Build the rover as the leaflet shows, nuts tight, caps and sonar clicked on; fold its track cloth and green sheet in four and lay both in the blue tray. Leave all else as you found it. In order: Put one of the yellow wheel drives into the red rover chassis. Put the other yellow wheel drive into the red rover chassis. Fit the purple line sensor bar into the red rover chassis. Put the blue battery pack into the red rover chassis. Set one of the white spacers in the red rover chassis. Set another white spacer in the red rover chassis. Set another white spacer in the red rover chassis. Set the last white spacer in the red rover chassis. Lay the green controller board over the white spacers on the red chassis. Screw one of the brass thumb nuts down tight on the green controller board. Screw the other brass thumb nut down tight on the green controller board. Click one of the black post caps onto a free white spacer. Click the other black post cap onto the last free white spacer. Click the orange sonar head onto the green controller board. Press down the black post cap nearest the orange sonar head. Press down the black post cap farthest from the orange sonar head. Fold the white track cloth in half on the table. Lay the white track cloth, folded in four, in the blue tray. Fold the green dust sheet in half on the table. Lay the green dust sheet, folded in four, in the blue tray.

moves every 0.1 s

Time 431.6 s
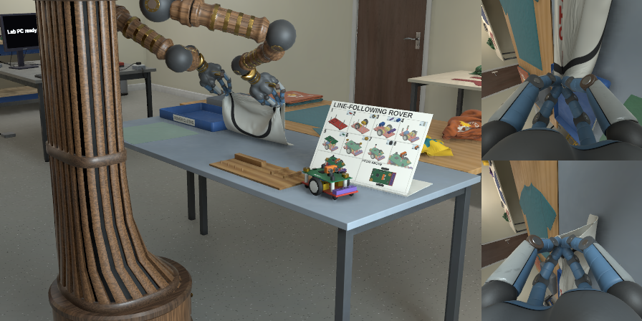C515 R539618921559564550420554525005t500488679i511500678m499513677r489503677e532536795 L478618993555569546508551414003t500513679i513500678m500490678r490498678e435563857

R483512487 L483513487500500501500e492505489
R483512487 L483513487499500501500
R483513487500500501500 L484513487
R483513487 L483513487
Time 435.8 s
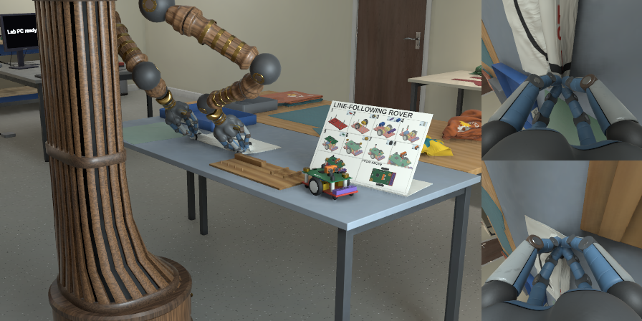C515 R500660888551575543414547520006t500487679i511500678m499513677r489503677e519563782 L438660960547579540503543410003t500513679i514501679m501490678r490498678e407576832

Rt500490500i511500500m501509501r490497501 Lt500509499i507499499m499489500r489502499
Rt500488500i514500501m501512502r486497503 Lt500511501i511499501m499485502r485502502
Rt500488502i514500503m501513504r485498505 Lt500512502i512499502m500484503r484501503
Rt500495501i508500502m501507502r492500502 Lt500506501i507499501m500491502r492500502
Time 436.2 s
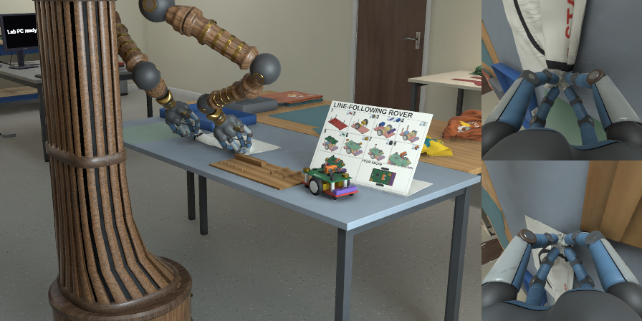C515 R500660888551575543414547520028t500475678i522500678m500523678r477500678e519563782 L438660960547579540503543410027t500524679i523500678m500477678r477500678e407576832

Rm500502501r498500501 Lt500501500i502500500m500498500r498500500
Rt500501500 Lm501500500
Rt500501500r501500500 Lt500496499i495500498m500505498r505500498
Ri502501501 Lt500494497i491500496m500509496r509500496
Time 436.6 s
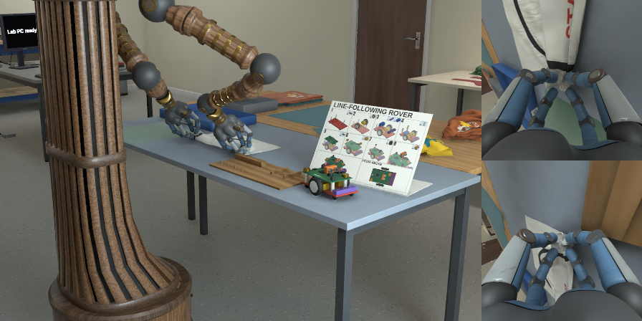C515 R500660888551575543414547520031t500475679i524500678m500525679r475500679e519563782 L438660960547579540503543410027t500524678i523500678m500476678r477500678e407576832

Lt500494497i491500496m500509496r509500496
Lt500497499i495500498m500505498r505500498
Lt500500501i500500501m500500501r501500500
R496499499499500501500 L497498498499500501500m500498501r498500501
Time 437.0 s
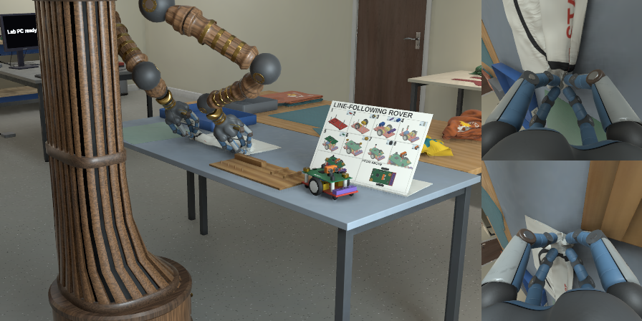C515 R500660888550575542414547520031t500475679i524500679m500525679r475500679e519563782 L438660960547579539502543410018t500520677i518500676m500482676r483500675e407576832

R493497498497500503500i502501501 L495497495498500502500t500501501i503500502m500497502r497500502
R489494496495500506500 L492495492496500504500t500501501
R485491494493500508500i499500500 L489494489494500507500m500498502r498500502
R482490492493500509500 L487493486493500508500t500504501i505500502m500495502r495500502
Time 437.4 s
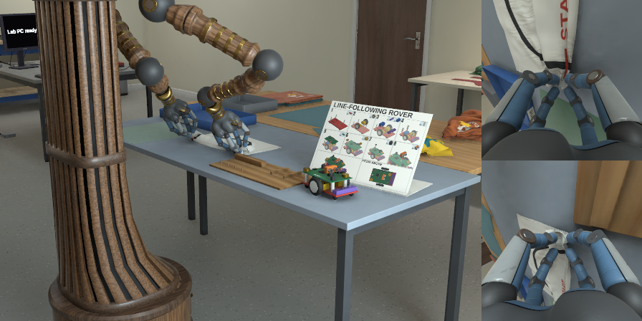C515 R494658885543583536410540516031t500475679i526501680m500525679r475500679e521560783 L434658955540585534499537407022t500521678i520500677m500479678r480500678e411572832

R480490489492500509500 L484493485493500508500i505500502
R481489488492500509500 L484493485493500507500
R481489488492500510500 L484493486493500508500
R484488492493502509500 L489492489493500508500
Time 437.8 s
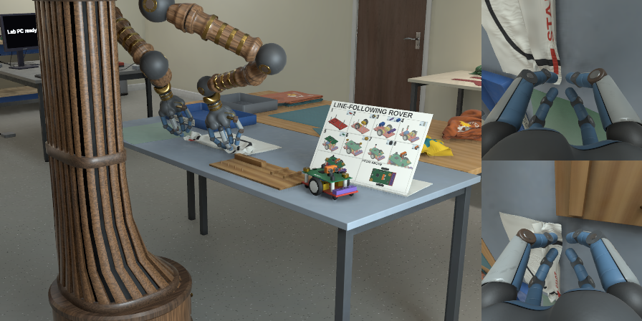C515 R486654880530592526405528513031t500475679i525501679m500525679r475500679e524555784 L428655949530592525495528404029t500525679i524500679m500475679r476500679e416565831

R489486496494505509500 L494489493494500507500
R491483500495507509500 L500485497494500507500
R492481501496508508500 L503481499494500507500
R493479502496508507500 L507476501495499506500e523478511
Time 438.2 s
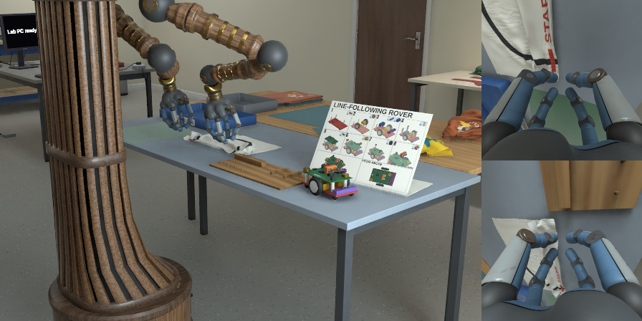C515 R482646879520596517404517522031t500475679i525501679m500525679r475500679e525553785 L428648947520596517493519402030t500525679i524500679m500475679r476500679e423559834

R494477503496509507500 L509473502495499506500
R495480503497508506500 L510475503495500505500
R496484503498505505500 L509480504497500503500
R497491502499503503500 L505488503498500502500
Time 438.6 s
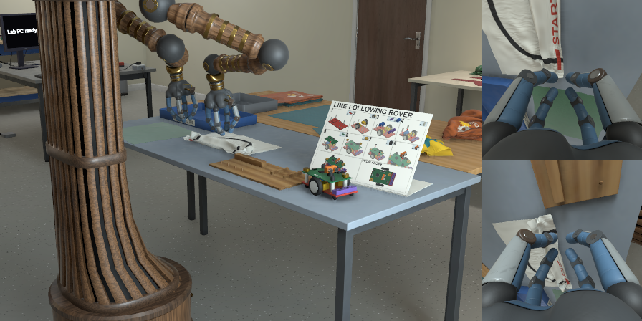C515 R480639880513598511405509531031t500475679i525501679m500525679r475500679e526552786 L432639948514598512493513401030t500525679i524500679m500475679r476500679e431551838

R498496501
hold
hold
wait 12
Lt500501501i502500501m500499501r498500501
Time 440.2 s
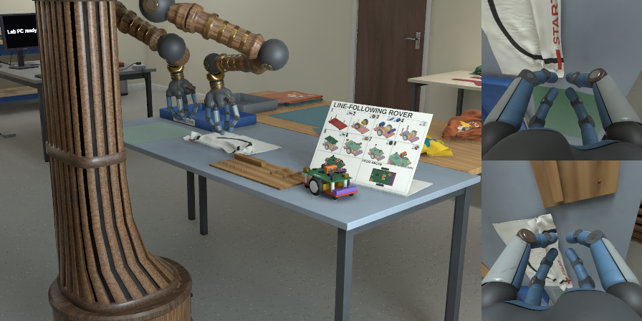C515 R480638880513598511405509531031t500475679i525501679m500525679r475500679e526552786 L432638948513598511492512401030t500525679i524500679m500475679r476500679e432550838

Lt500514505i517500506m500485505r483500506
Lt500539508i561500507m500457508r439500508
Lt500561504i600500490m500432503r400500490
Lt500563496i596500476m500433495r404500475
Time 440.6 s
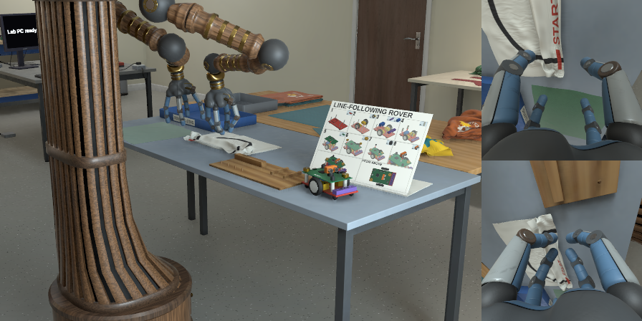C515 R480638880513598511405509531031t500475679i525501679m500525679r475500679e526552786 L432638948513598511492512401133t500576687i601500683m500423687r399500684e432550838

Lt500543493i562500472m500454491r437500472
Lt500524494i527500482r473500482
Lt500511497i511500491m500492497r489500491
Li505500495
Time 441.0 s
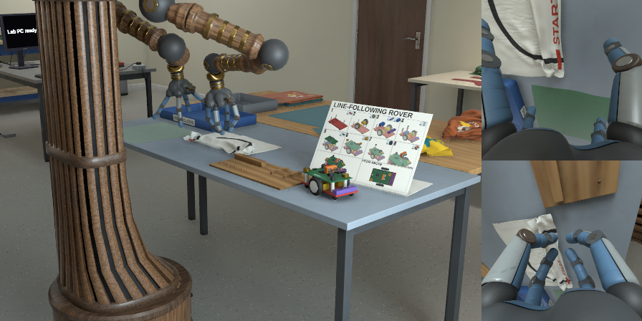C515 R480638880513598511405509531031t500475679i525501679m500525679r475500679e526552786 L432638948513598511492512401195t500610679i644500659m500391679r358500661e432550838

Rt500499500i502499500m500501500r499500500
Rt500486505i521499506m500514504r483500506 Lt500499500r497500497
Rt500462508i552500508m500542508r439500507
Rt500439505i592500494m500565504r400500490 Li501500500
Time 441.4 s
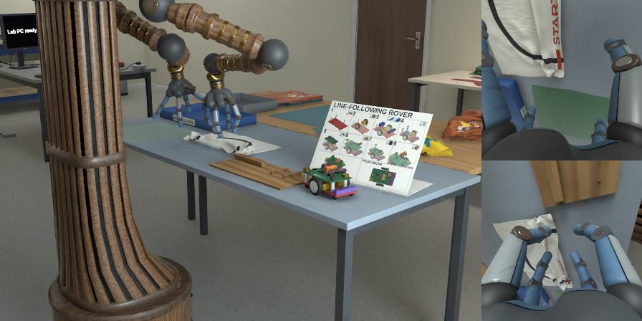C515 R480638880513598511405509531083t500448686i559500688m500551686r438500688e526552786 L432638948513598511492512401195t500610679i646500657m500391679r357500660e432550838

Rt500437496i599500473m500563497r404500475 Lr497500497
Rt500457493m500547492r438500472
Rt500475493r473500482
Ri510500491m500511496r488500491 Lr496500496
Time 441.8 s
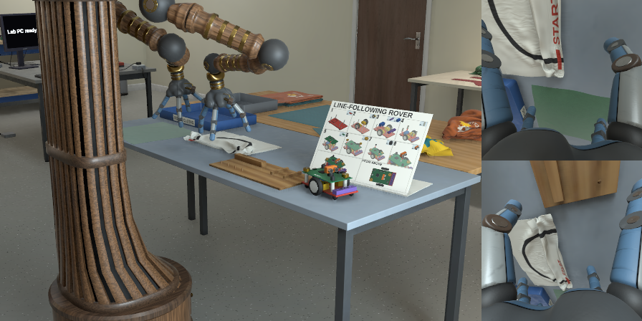C515 R480638880513598511405509531195t500392680i643500660m500608680r358500661e526552786 L432638948513598511492512401195t500610679i646500657m500391679r357500660e432550838

hold
Ri503500497
Rt500510500i504500496m500497500 Lt500497500m500503500r497500497
R500500501500498500500t500514500m500491500 L500500501500501500500t500491500m500509500
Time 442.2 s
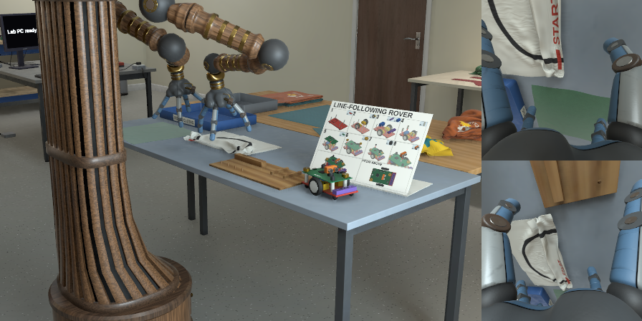C515 R480638880513598511405509531193t500395679i642500661m500607679r354500657e526552786 L433638948513598511492512401195t500608679i646500657m500393679r357500660e432550838

R502500501499497500500t500512500m500488500 L500500502500502500500t500488500m500512500r497500497
R503499502499496500500t500508500i504500496m500489500 L500500503500504501500t500490500m500511500
R503499503499495500500t500505500m500489500 L500500504500505501500t500493500m500511500
R504499503499494500500t500504500m500489500 L501500504500504501500t500495500m500511500
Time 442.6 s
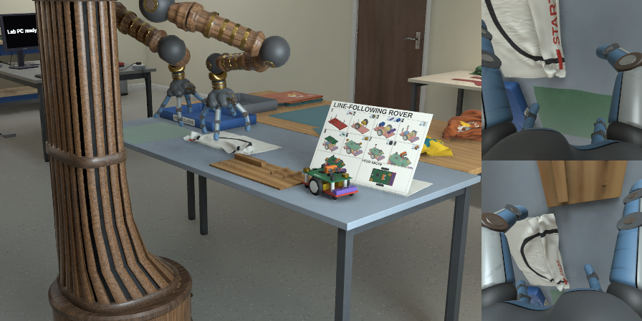C515 R482639881512599511403509524166t500407679i641500662m500592679r354500657e527549787 L433638949512599510486512402167t500595680i646500657m500408679r358500661e432552840

R504500502499494500500t500505500m500489500 L501500504500504501500t500495500m500511500
R504500502499494500500t500507500m500489500 L500500504500505501500t500494500m500511500
R504500502499494500500t500508500m500489500 L500500504499505501500t500493500m500511500
R504500503499494500500t500508500m500489500 L501500504499504501500t500492500m500511500
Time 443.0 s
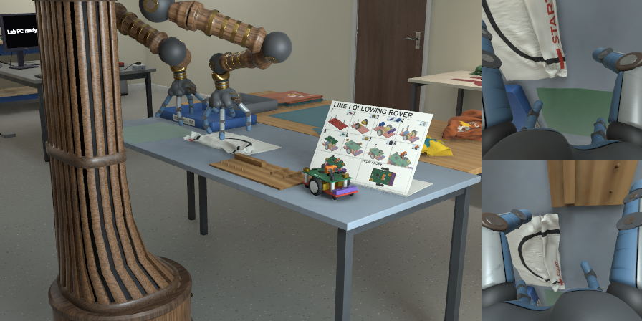C515 R484639882511599510401509514144t500415679i641500662m500579679r354500657e528545789 L434639951511599509479511403145t500587679i646500657m500422679r358500661e432554842

R503500503499494500500t500507500m500489500 L501500505500504501500t500492500m500511500
R503500503499494500500t500507500m500489500 L501500504500505501500t500492500m500512500
R504500503499495500500t500508500m500488500 L501501504500505501500t500492500m500512500
R504500503499495501500t500508500m500488500 L501501504500504500500t500492500m500512500
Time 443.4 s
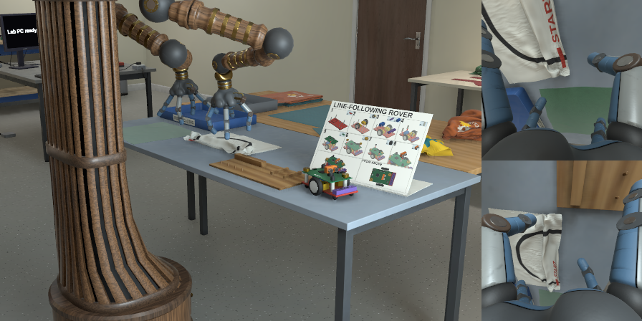C515 R487639883510599509401509506121t500425679i641500662m500565679r354500657e530542790 L435639953510599508472511405121t500576679i646500657m500436679r358500661e432556844

R504500503499494501500t500508500m500488500 L501501504500504500500t500492500m500512500
R504500502499494500500t500510500m500487500 L501501504500504501500t500491500m500512500
R504500503499494500500t500511500m500487500 L501501504499504501500t500489500m500513500
R504501503498494500500t500512500m500487500 L501501504499505501500t500488500m500513500
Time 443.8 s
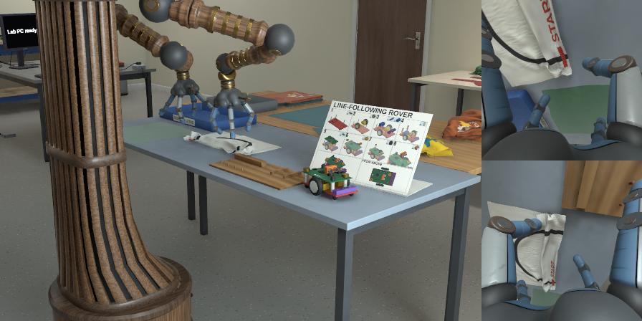C515 R489640884508599508400508496093t500437679i641500662m500550679r354500657e531539792 L436640955509599507465509407093t500564680i646500657m500451679r358500661e433558846

R503501503498495500500t500512500m500493500 L502501503500505501500t500487499m500507499
R503501503499495500500t500513500m500494500 L502501503500504501500t500487499m500506499
R504500503499494500500t500513500m500496500 L501501503500504501500t500487500m500504500
R504500503499494500500t500506499m500497499 L501501504500505501500t500488500
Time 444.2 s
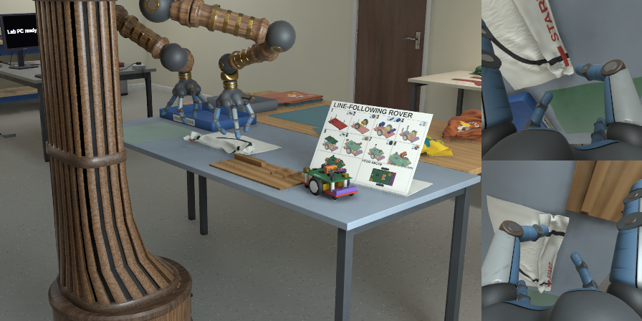C515 R491640886507600507401508487069t500454679i641500662m500542679r354500657e532537795 L438640956507600506459509409069t500547679i646500657m500458679r358500661e432560848

R504501504499494500500t500506498i504500497m500488496r503500502 L502501504500505501500t500498499m500505499r497500497
R504501504499494500500t500503500i505500495m500499500r501500500 L502502504500504501500t500491496i496500503m500516494r500500499
R504501503499494500500t500503499i504500496m500496499r500501500 L502502503500504500500t500498499i499500500m500503499r496500496
R503501503499494500500t500509497i499500501m500490496r504500504 L502501503499505500500t500492499i498500501m500507498r497500498
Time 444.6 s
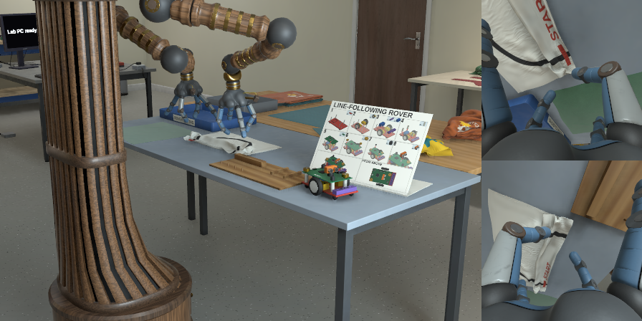C515 R493641887506600506403507477059t500458678i645500659m500537678r355500658e533534797 L439641958506600505452508413053t500540677i643500659m500467676r360500663e432562850

R503501503499495500500t500499500i502500499m500502500r499500499 L502501503499505501500t500490497i492500506m500510496r501500500
R504501504499495500500t500502500i499500501m500499500r501500501 L502502503500504501500t500504501i502500498m500493502r495500495
R504501504499494500500t500498502i501500499m500509503r497500497 L501502503500504501500t500505503i504500497m500489504
R504501504499494501500i502500498 L501502503500505501500r494500495
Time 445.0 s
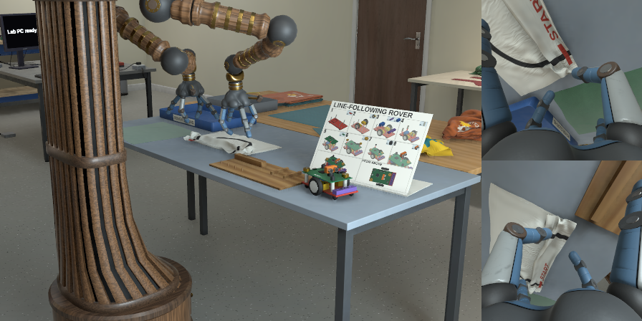C515 R496642889505600504405507469058t500460678i643500660m500537678r355500659e533532799 L440642959505600504446506416058t500541678i645500658m500462678r356500659e432564852

R504502504499494501500t500499501i504500496 L502502503500505501500
R504503504499494500500 L503503503499504500500
R504503504499494500500 L502503503499504500500
R504503504500495501500i504500496 L502504503499505501500
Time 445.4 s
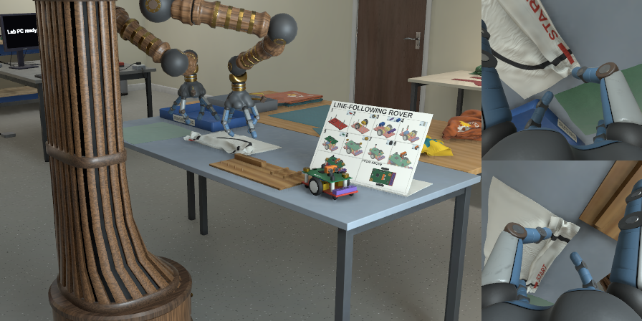C515 R498644891504600503408505460061t500459679i643500660m500540678r354500657e534531802 L442644960504600503440505420061t500541679i646500657m500460679r354500657e432566854

R504503504500495501500 L502504503500505501500
R504504504499494500500 L502504503500504500500
R504504504499494500500i505500496 L503505503499504500500
R504505505499494501500 L502506503499504501500
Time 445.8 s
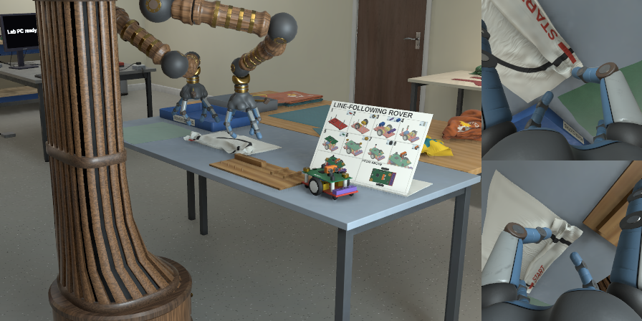C515 R500646892502600502412503452062t500459679i645500659m500540679r354500657e534530804 L444646961503600502434503425061t500541679i646500657m500460679r354500657e432568856

R505505505499494501500i503500497 L502505503500505501500
R504505504499494500500 L503505503500505500500e501502506
R504505504500494500500i499500500 L502506503500504500500
R504506505500494500500 L502506503499504500500
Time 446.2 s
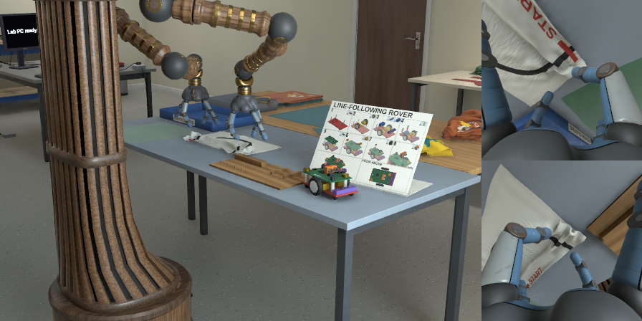C515 R503649894501600502417502444062t500459679i645500658m500540679r354500657e534530807 L445649963501600501429502429061t500541679i646500657m500460679r354500657e432569858

R504506504499495500500 L502506503499505501500
R504506504499495501500i501500500 L502506504500505501500
R504506504499494501500i500500501 L502506503500504500500
R503505504500495500500i500500501 L502504502500503500500
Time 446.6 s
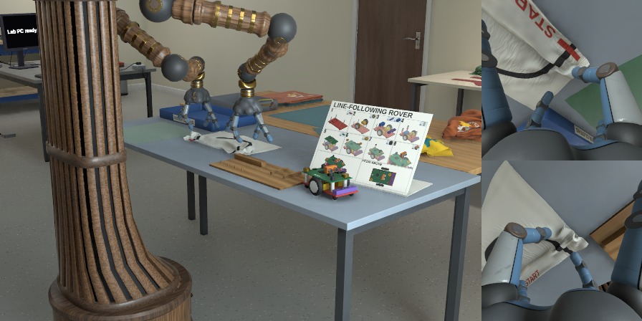C515 R505652896500600500423500437062t500459679i647500657m500540679r354500657e534531810 L447652964500600500425500434061t500541679i646500657m500460679r354500657e431572861

R501503503500497500500 L501503502500502500500
R500501501
Ri501500499
hold
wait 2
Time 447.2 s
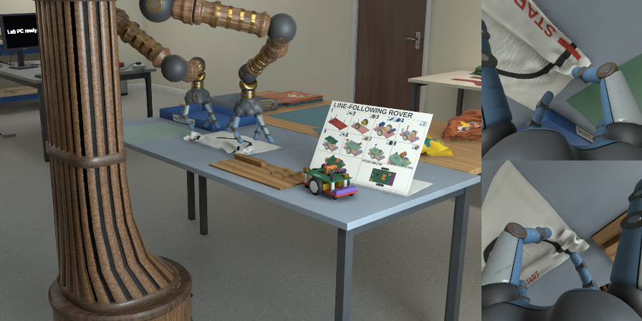C515 R506653897500600500424500435062t500459679i645500659m500540679r354500657e534531811 L447653964500600500424500435061t500541679i646500657m500460679r354500657e431572861

hold
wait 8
R498503499e500500503 L498503500
R498507499 L498508499
R498511499 L497512499
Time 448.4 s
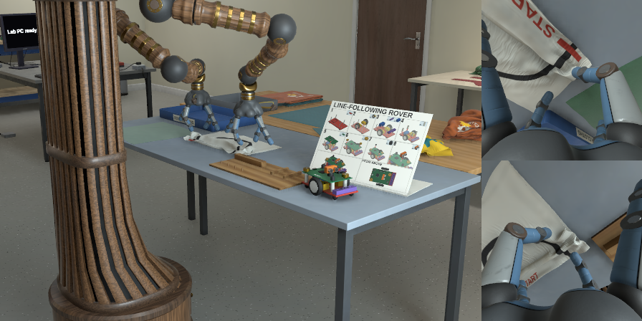C515 R506655896500600500424500435062t500459679i645500659m500540679r354500657e534531811 L447655964500600500424500435061t500541679i646500657m500460679r354500657e431573861

R497515499 L497515499
R496517498 L497516499
R496516498 L497516499
R497512499 L497513499
